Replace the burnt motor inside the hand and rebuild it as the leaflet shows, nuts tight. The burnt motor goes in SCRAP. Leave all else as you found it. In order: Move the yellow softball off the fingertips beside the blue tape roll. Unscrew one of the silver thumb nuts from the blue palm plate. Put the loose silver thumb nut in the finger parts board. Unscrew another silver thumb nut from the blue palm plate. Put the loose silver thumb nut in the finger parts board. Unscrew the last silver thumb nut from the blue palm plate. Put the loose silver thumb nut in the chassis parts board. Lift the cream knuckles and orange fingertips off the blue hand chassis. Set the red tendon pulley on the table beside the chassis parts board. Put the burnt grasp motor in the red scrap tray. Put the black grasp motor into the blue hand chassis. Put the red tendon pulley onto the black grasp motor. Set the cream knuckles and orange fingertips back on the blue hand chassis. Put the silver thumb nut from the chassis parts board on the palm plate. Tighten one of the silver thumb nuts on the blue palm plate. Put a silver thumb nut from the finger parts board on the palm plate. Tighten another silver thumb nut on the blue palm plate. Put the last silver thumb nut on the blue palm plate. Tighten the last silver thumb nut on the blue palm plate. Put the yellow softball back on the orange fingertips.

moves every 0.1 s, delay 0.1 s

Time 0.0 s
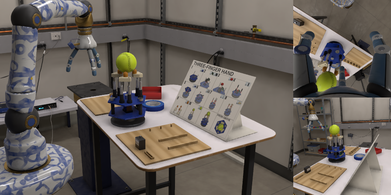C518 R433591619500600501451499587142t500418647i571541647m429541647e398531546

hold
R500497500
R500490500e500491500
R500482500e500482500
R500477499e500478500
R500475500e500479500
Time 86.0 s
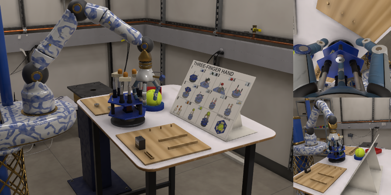C518 R496631633500600500410500457085t500452647i541524647m450526647e424530640

R506500490m505501500
Rm507498500
Rm508495500
Rm507494500
Rm506493500
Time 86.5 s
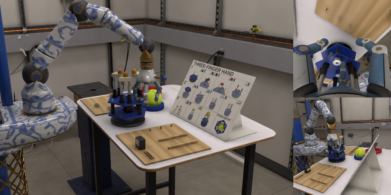C518 R497631630500600500410500457082t500452647i541524647m456529647e426531639

R504500500m506493500
R510500499m505492500
R514500500
R515500504m504491500
R511501510
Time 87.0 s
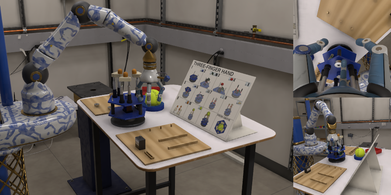C518 R502630630499600500410499456076t500452647i541524647m465526646e429534639

R506501513m497494500
R501501514500500499500m493495500
R495501514m490496500
R490501511m488499501
R487501507m487504501
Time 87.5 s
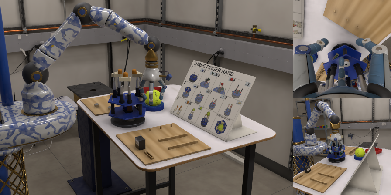C518 R502631636500600500410500456074t500452647i541524647m462516646e428534642

R486500502m490504501
R487500496m493504500
R491499492m496503500
R495500489m499503500
R500500487m502503501
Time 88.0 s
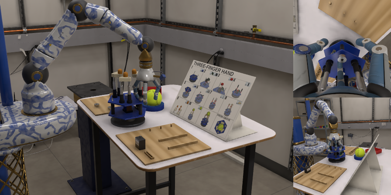C518 R496631634500600500410500456084t500452647i541524647m449521646e424530641

R505499487m505502501
R509499489m510501501
R513500493m514499500
R515500498m518496500
R515500504m517491499
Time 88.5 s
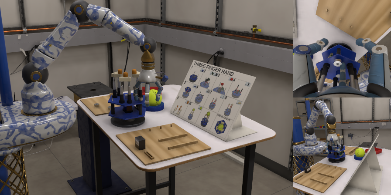C518 R500630629500600500410500456085t500452647i541524647m454534646e428533639

R512500509m514490499
R507500513m508490499
R501501514m502493500
R496501514m496496501
R491501512m491498502
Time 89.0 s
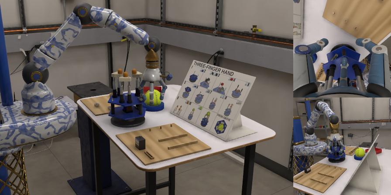C518 R503630635500600500410500456069t500452647i541524647m475521644e429534642

R487501508m485501503
R485502503m480504503
R484502498m479510503
R487501493m478514503
R492501488m486514501
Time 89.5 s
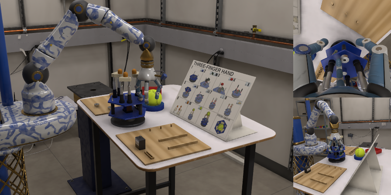C518 R497630636500600500410500457081t500452647i541524647m452517647e424531642

R499500486m494510500
R505499487m503507500
R509500490m508500500
R512500494m512498500
R514500498m514494500
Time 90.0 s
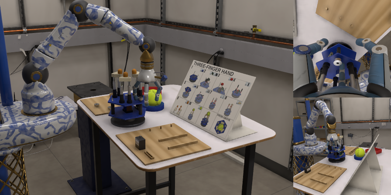C518 R499630630500600500410500456089t500452647i541524647m448534646e427532640

R515500504m515490500
R512500510m513489500
R506500514m506491500
R500501514m500495500e499500502
R495501513m496496500
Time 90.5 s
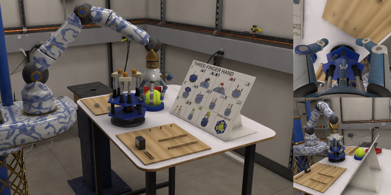C518 R504630634500600500410500456072t500452647i541524647m469521645e430535641

R490501510m492498501
R487501507m490502502
R486500501m491506502
R487500496m493506501
R488500491m496505500
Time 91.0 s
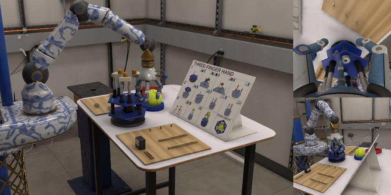C518 R497630637500600500410500457080t500452647i541524647m455520647e425531641

R489500486
R490499490501504501500m502503500
R492499502503511503500m504502500
R494499510504515504500m504501500
R495499511504516504500
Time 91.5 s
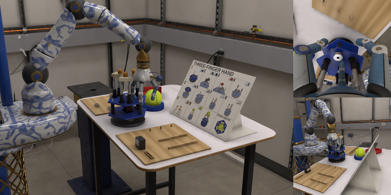C518 R492630635497600504405499470081t500452647i541524647m457525647e423529640

R495499511504516504500
R495499511504516505500
R496500508503513504500
R498500504
R499500501501501501500
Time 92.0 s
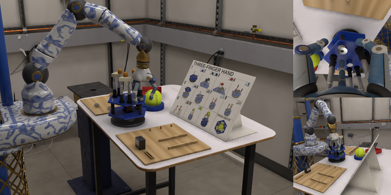C518 R490630640493599511400493493080t500452647i541524647m458524647e423530641

hold
hold
Rt500506500i495497500m505497500
Rt500511500i490494500m510494500
Rt500512500i490494500m510494500
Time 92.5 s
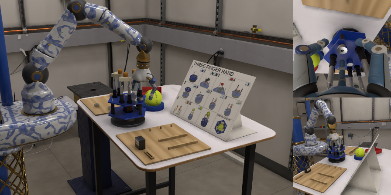C518 R490630640492599512400493493070t500457647i537522647m462522647e424530641

Rt500512500i489494500m511494500
Rt500512500i489494500m511494500
Rt500512500i489494500m511494500
Rt500512500i489494500m511494500
Rt500512500i489493500m511494500
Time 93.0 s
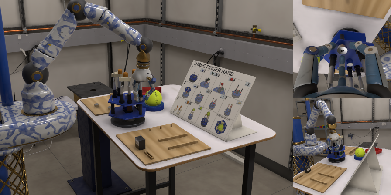C518 R490630640492599512400493493033t500476647i521513647m478513647e424530641

Rt500502499i497498499m503498499
Rt500506497i492495496m508495496
Rt500510495i487492492m512493493
Rt500510496i488493494m511494495
R500499500500496500500
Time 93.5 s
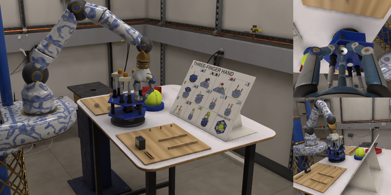C518 R490630640492599512400493493022t500481646i517510646m483510646e424530641

R500499500500488499500
R500499500499483499500
R500499500499482500500t500509496i488493494m510493495
R500499500500482500500i489494494m509494495
R500499500500482500500i488493494m510493495
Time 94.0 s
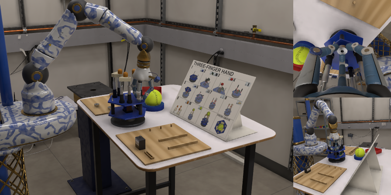C518 R490630640490599508407493464022t500481646i517510646m483510646e424530640

R500498500500482500500t500511495i486492493m512493494
R500499501500482500500t500512494i485491492m514492493
R500499500500482500500t500513494i484491491m514491492
R500499500500482501500t500508497i489494495m509494496
R500499500501482501500t500509496i487493494m510493495
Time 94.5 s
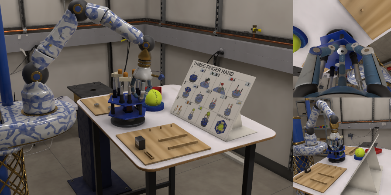C518 R490629640487599504425493434022t500481646i517510646m483510645e425531640

R501499500501482501500t500511495i486492493m512492494
R500494500500486500500t500513494i484491492m514491493
R500485500500494500500
R507480495t500509496i490494495m509495496
R520481486500500500500
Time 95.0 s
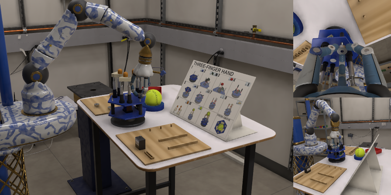C518 R491624639486599502440493421022t500481646i517509646m483509646e425530639

R525488479500497500500
R520498476500492500500i489493494m510493495
R512507476500488499500i489494495m509494496
R506513477500484499500
R502516477501482499500
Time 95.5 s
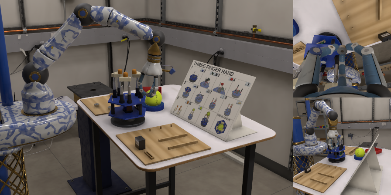C518 R500624626487599499455493411022t500481646i517510646m483510646e432535634

R500517478501482499500i489493494m510493495
R498517479500482499500t500511495i487492493m512492494
R495517480500481499500t500512494i485491492m514491492
R492517481500481499500t500513494i485490492
R490516482500482500500
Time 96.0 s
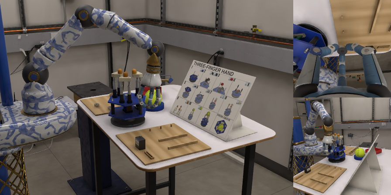C518 R498634615489599496489495401022t500481646i517509646m483509646e433536629

R488516484499482500500e496496490
R485517486499481500500
R482517487500481500500
R481517488500482500500
R481516489499482501500
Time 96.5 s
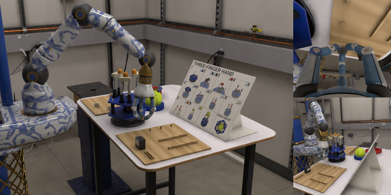C518 R490644607491599491525493403022t500481646i517509646m484510645e431534624

R482517490499482501500
R487521492500486501500
R492527495
R496526498500499500500t500511495i486493493m510492495
R498518499t500512494i485492492m512491493
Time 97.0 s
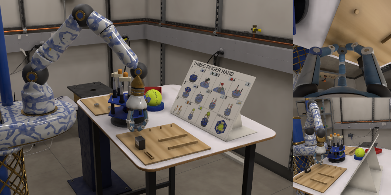C518 R483656603492599489544493410022t500481646i517509646m484509645e433536622

R499509500t500513494i484491491m513491493
R500503500t500511495i487492493m511493494
Rt500509496i490494495m508494496
hold
hold
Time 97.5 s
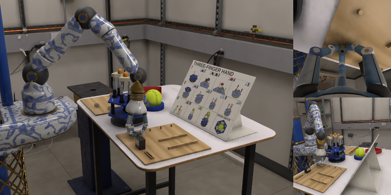C518 R483659603492599489543493410022t500481646i517510646m483510646e434537622

Rt500504498i495497498m504497498
Rt500500501i500499500m501500500
Rt500499500i501500500m499500500
Rt500499500i501501500m499501500
Rt500498499i501501500m498501500
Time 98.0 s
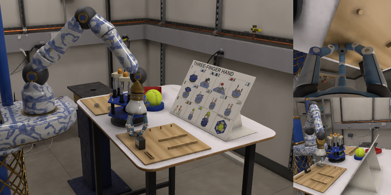C518 R483659603492599489543493410026t500479646i519510646m482510646e434537622

Rt500498499i502501499m498501499
Rt500492500i506504500m494504500
Ri506504500m494504500
Ri505503501m495503501
hold
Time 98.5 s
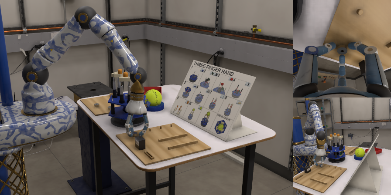C518 R483659603492599489543493410040t500471646i524514646m476514646e434537622

R500490499t500499500
R501473498i502501500
R501460495
R502454491
R502464490
